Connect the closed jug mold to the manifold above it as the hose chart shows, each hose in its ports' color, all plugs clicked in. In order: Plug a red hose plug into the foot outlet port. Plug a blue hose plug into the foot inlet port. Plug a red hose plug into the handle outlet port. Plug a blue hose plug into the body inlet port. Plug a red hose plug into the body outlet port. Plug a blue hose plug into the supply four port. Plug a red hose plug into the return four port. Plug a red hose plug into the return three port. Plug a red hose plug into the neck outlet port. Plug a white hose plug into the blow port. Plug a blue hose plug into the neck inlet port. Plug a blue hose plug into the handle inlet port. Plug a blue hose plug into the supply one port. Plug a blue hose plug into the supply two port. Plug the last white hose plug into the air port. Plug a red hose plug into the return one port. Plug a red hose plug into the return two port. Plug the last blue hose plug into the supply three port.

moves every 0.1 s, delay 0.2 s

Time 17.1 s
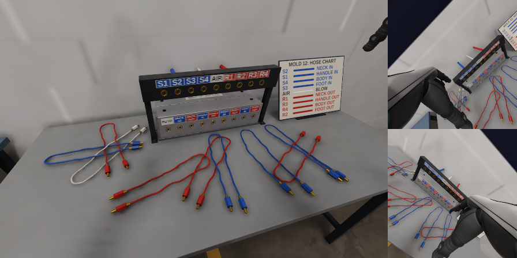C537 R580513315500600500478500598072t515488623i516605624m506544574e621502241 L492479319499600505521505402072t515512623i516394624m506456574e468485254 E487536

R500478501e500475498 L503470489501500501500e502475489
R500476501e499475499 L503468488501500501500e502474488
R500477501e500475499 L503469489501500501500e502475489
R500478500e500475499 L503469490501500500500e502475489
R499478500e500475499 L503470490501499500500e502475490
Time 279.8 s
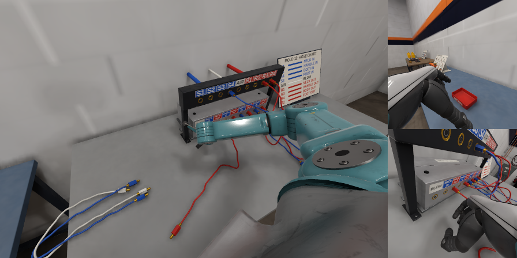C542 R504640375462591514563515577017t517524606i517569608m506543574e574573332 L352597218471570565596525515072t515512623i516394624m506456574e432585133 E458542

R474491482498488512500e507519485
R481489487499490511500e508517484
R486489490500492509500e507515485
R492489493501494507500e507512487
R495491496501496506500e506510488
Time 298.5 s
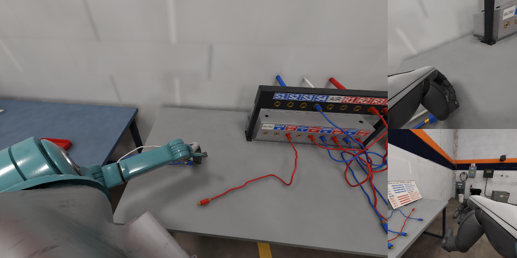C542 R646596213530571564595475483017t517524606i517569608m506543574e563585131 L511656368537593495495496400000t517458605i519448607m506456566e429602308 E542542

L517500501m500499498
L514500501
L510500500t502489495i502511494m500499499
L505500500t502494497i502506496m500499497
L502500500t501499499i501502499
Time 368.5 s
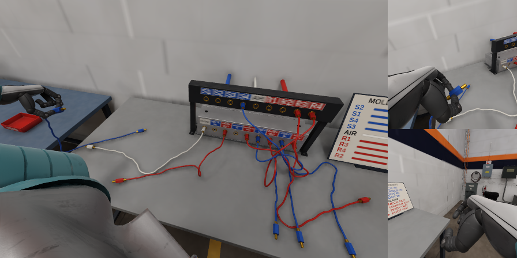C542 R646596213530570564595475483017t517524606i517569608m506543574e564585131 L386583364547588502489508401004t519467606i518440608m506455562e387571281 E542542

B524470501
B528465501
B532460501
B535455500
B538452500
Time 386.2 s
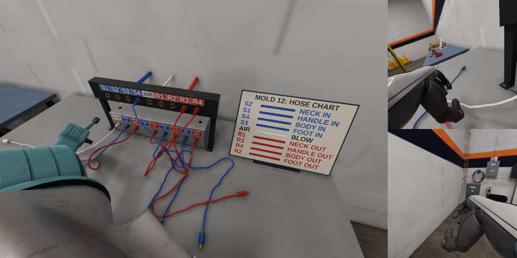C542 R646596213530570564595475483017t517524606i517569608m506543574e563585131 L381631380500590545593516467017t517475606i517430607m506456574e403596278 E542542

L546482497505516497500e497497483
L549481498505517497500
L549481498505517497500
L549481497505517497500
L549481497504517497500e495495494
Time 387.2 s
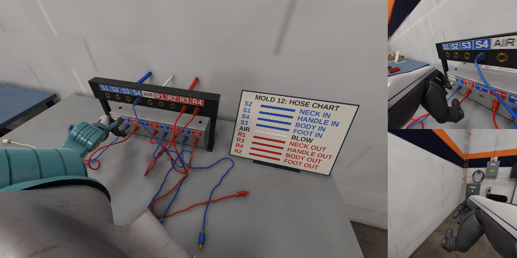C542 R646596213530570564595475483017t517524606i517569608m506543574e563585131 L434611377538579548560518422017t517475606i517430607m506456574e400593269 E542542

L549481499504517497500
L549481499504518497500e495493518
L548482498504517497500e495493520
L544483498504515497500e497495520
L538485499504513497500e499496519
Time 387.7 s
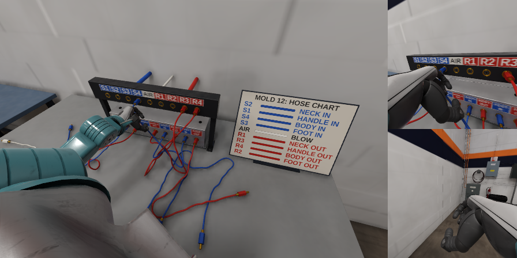C542 R646597213530570564595475483017t517524606i517569608m506543574e563585131 L458602376554574540537522410017t517475606i517430607m506456574e399591278 E542542

L527489499503510498500
L516494499502506499500
L507497500
L502499500
hold
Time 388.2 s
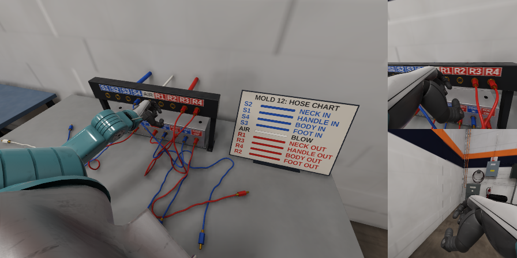C542 R646597213530570564595475483017t517524606i517569608m506543574e563585131 L471597375561571535524526406017t517475606i517430607m506456574e399590284 E542542

hold
B498502503
B493507512
B486514525
B478521538
B472527549
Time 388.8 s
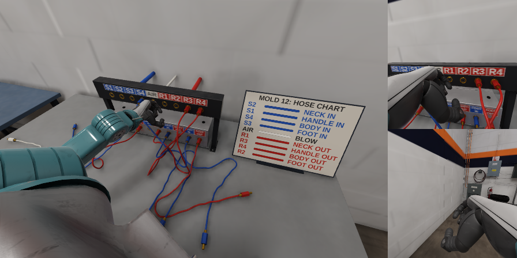C542 R645597213530571564595475483017t517524606i517569608m506543574e562585131 L471597375561571535524526406017t517475606i517430607m506456574e398590284 E542542

B466531559
B462534566
B459536570
B458538573
B458538573
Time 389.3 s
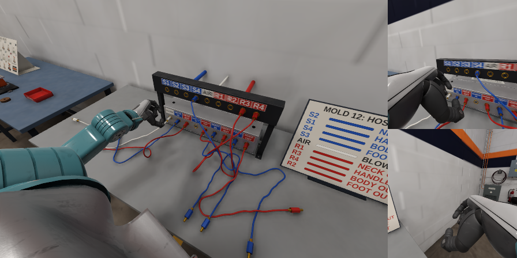C542 R646597213530571564595475483017t517524606i517569608m506543574e563585129 L471597375561571535524526406017t517475606i517430607m506456574e404590287 E542542

B459537570
B462534566
L501499499500500500500 B466530559
B472525549
L502500500 B479520538
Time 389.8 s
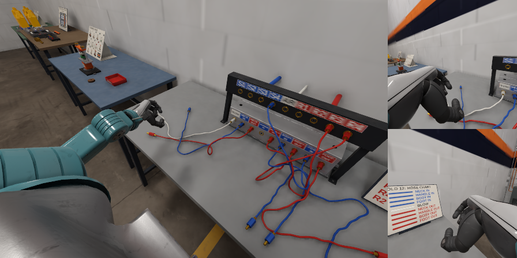C542 R646596213530571564595475483017t517524606i517569608m506543574e563585131 L471597375562571535524525406017t517475606i517430607m506456574e399590284 E542542

B486514526
B493507513
hold
hold
hold
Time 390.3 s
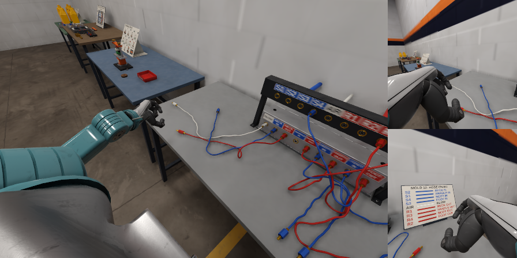C542 R646596213530570564595475483017t517524606i517569608m506543574e563585131 L472597375562571535524525406017t517475606i517430607m506456574e399590284 E542542

hold
R499500500t500501500i500499500
R500505502499499502500t500502499i500498499
R500512504498498504500t501506498i501494497m500500498
R498523509497496506500t500502499i500498499m500500499
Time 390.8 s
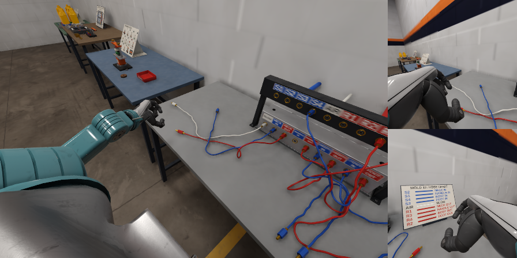C542 R646597214529571564596476483016t517525606i517568608m506543574e563585131 L471597375562571535524525406017t517475606i517430607m506456574e399590284 E542542

R496533513496494509500t501505499i501495499m500500498
R493540519495491511500t500498501i499502501m500500501
R491543523495489512500e526490505
R487543527495487512500e530489508
R484540530496486511500i500502501e531491512
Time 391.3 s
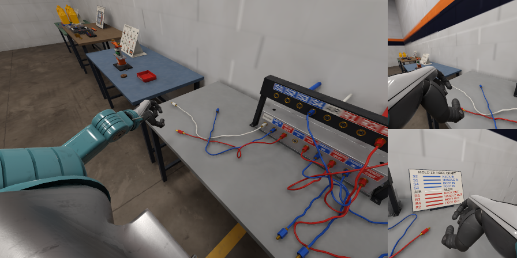C542 R642615222508579561600492498012t517528606i517566607m506543574e572582133 L471597375561571535524525406017t517475606i517430607m506456574e399590284 E542542

R481535533496485510500
R479532533497484510500
R477527534498482508500
R476524534499482507500
R475520534499482506500
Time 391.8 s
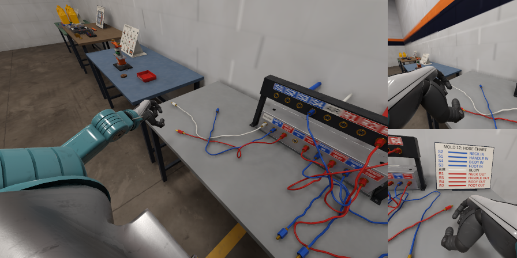C542 R631634239477581554596511526014t517527606i517568608m506543574e588579142 L471597375561571535524525406017t517475606i517430607m506456574e399590284 E542542

R474517534500481505500
R474513534500481505500
R474511533501481504500
R474509531501480503500
R474507530502480502500
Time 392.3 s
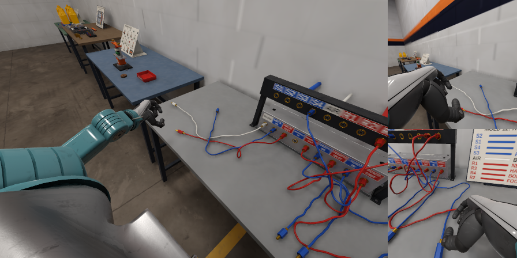C542 R615644258451578539578520560014t517526606i517568608m506543574e595586156 L471597375561571535524525406017t517475606i517430607m506456574e399590284 E542542

R475505528502481502500
R475504527502481501500
R476502526503481500500
R476501524503481500500
R477500522503481500500
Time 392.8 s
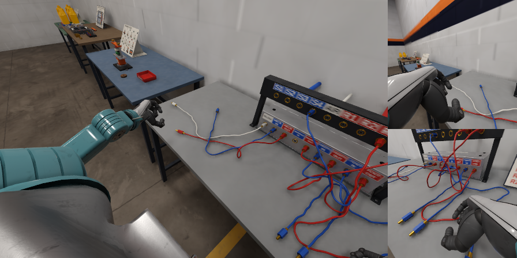C542 R602646271439575524554518582014t517526606i517568608m506543574e597592172 L471597375561571535524525406017t517475606i517430607m506456574e399590284 E542542

R478499521504481499500
R480497520504481499500
R481497519504481498500
R482496517504482498500
R483496516505482498500
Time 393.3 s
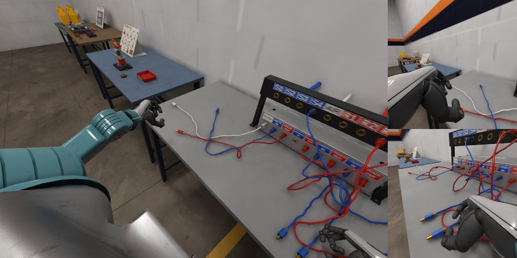C542 R591645282435575506522512597014t517526606i517568608m506543574e596595188 L471597375561571535524525406017t517475606i517430607m506456574e399590284 E542542

R485495515505482498500
R487494514505482497500
R488493513505482496500
R490493512505482496500
R493492512506482496500
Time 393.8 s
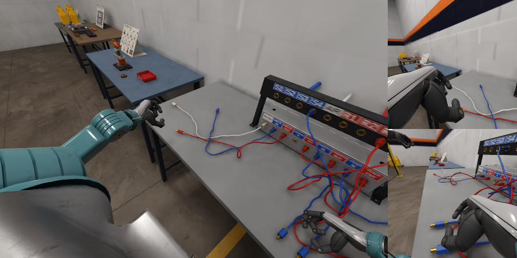C542 R583642289439579491489502599014t517526606i517568608m506543574e596595202 L471597375561571535524525406017t517475606i517430607m506456574e399590284 E542542

R495492511506482496500
R498491510506482495500
R500492509506483495500
R500499507505486496500
R498507505504490497500
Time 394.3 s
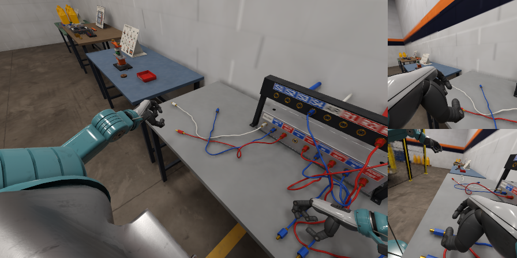C542 R581638295451585482455493589014t517526606i517568608m506543574e595590216 L471597375561571535524525406017t517475606i517430607m506456574e399590284 E542542

R497515502503494497500
R496519499502497498500
R496518499
R498512499500500500500
R499506500
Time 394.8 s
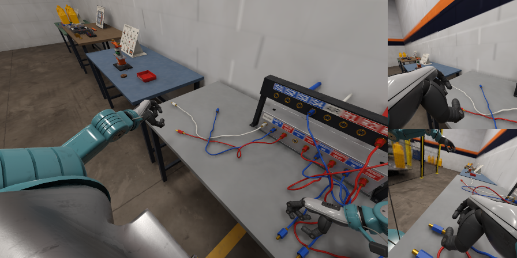C542 R580645295456588481447491584014t517526606i517568608m506543574e592590222 L471597375561571535524525406017t517475606i517430607m506456574e399590284 E542542

hold
R500500500
hold
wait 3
R497503499
R494508498
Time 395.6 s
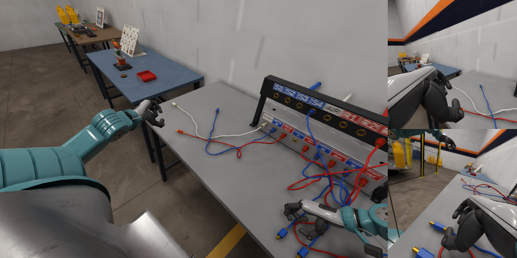C542 R580647295456588481447491584014t517526606i517568608m506543574e591590222 L471597375561571535524525406017t517475606i517430607m506456574e399590284 E542542

R490515497500500499500
R488519496
R489519496500501499500
R492517497
R495512498
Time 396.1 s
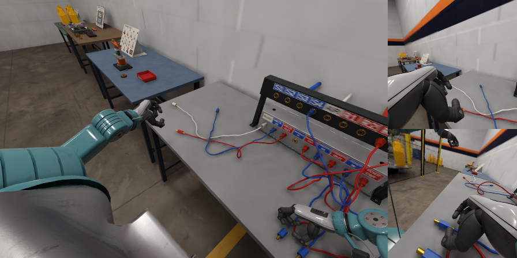C542 R575654293456588481448492585014t517526606i517568608m506543574e588594220 L471597375561571535524525406017t517475606i517430607m506456574e399590284 E542542

R497508498
hold
hold
Rt500501501i500499500
Rt500504500i500495500
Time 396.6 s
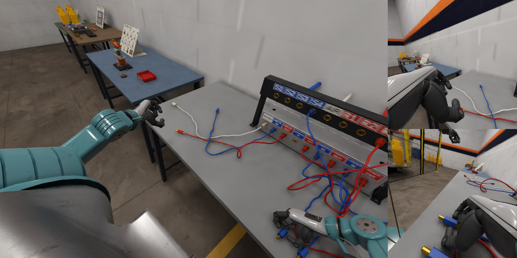C542 R573658293457588482448492585013t517527606i517567608m506543574e587595220 L471597375561571535524525406017t517475606i517430607m506456574e399590284 E542542

hold
Rt500504500i500495500
Ri500495500
Ri500495500
Rt500499500i500498499
Rt501509495i502490493m500500499
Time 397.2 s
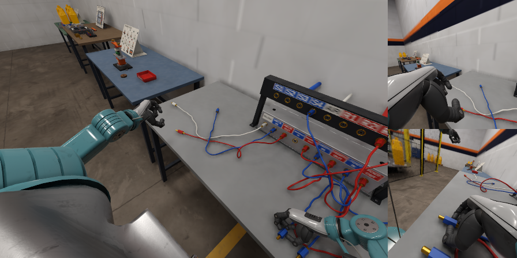C542 R573658293457588482448492585006t517531607i518562609m506543574e587595220 L471597375562571535524525406017t517475606i517430607m506456574e399590284 E542542

Rt502519490i504482488m500500497
R500501500t503523486i505479485m500500497
Rt503521488i504480488m500500497
Rt503523487i505478487m500500497
Ri505478486m500500497
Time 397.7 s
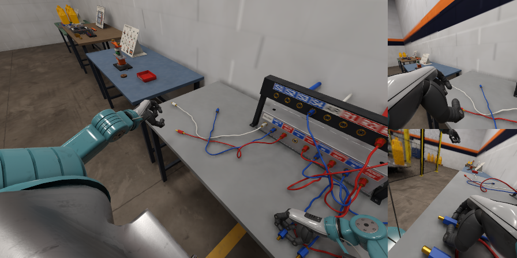C542 R573658293457588481448492585003t518533605i518560606m507543570e587595220 L471597375562571535524525406017t517475606i517430607m506456574e399590284 E542542

Rm500500497
Rt503522486m500500497
hold
R500500500m500500497
R500497500
R500490500
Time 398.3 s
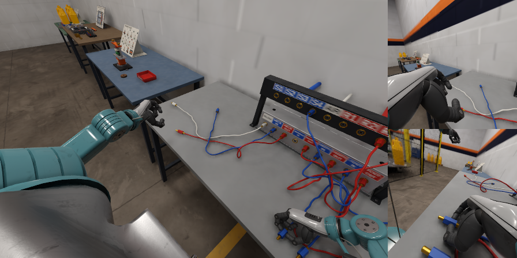C542 R574658293457588482448492585003t518534606i518560607m507544565e587595220 L471597375562571535524525406017t517475606i517430607m506456574e399590284 E542542

R502482501t503520488i505479486m500501499
R504473502500501502500t502516490i504482489m500501498
R506465503500503503500t501512493i503486492m500501498e514491492
R508458503500503503500t501509495i502489494m500501498
R510454504500504504500t501511494i503487493m500501500
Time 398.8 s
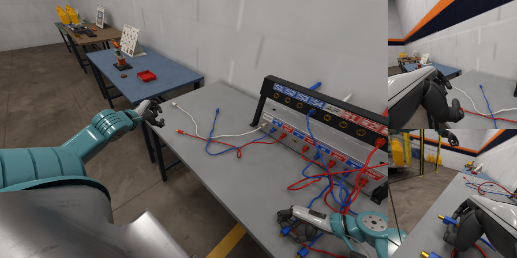C542 R575647293455587482450491586003t518534606i518560608m507545562e591593216 L471597375562571535524525406017t517475606i517430607m506456574e399590284 E542542

R511452505499504504500t501513493i503486492
R511451505499504504500t501510494i502488493
R511450505500504504500t501509495
R512450505500505505500t501511493i499487492
R512451505500505505500t501509495i500489494
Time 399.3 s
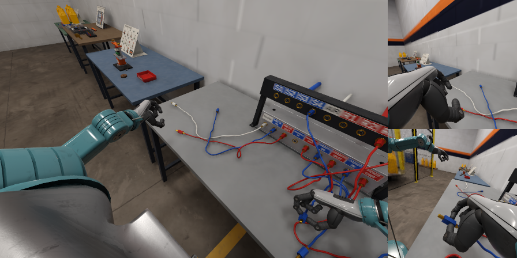C542 R580624296449585485456489589004t518533606i521560608m507546562e599587214 L471597375562571535524525406017t517475606i517430607m506456574e399590284 E542542

R512451505500504504500
R511451505499504504500
R511451505499504505500e511479505
R510451504500505505500
R508451502500506505500
